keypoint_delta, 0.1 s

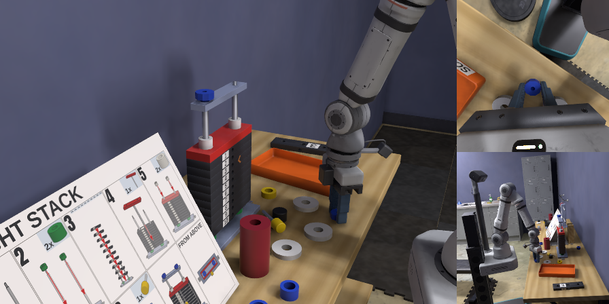R 234 542 947, 0 100 1, 19 1 -98, 32. Camera 1378, 0 39 92, 100 0 0

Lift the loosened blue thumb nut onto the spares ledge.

R500501500496500518503500482
